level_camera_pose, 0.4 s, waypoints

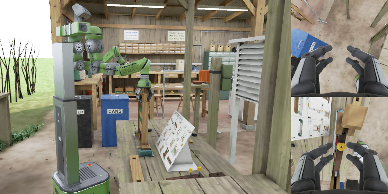R -6 312 1609, 0 100 -1, -95 0 -30, 36, tips 18 -26 146, 18 26 147, -18 26 146, -18 -26 146. L -230 156 2643, 37 82 44, 48 23 -85, 37, tips 18 27 147, 18 -26 146, -18 -26 146, -18 26 146. Base. Camera 1364, 0 18 98, 100 -1 0
R499578652500600499405500470036t500500500i500500500m500500500r500500500 L443539911537582544548523415037t500500500i500500500m500500500r500500500 B500500500

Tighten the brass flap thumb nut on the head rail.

R497579655500600500401500483033t500501500i500499500m500499500r500501500 Lt500499500i500501500m500501500 B500500501
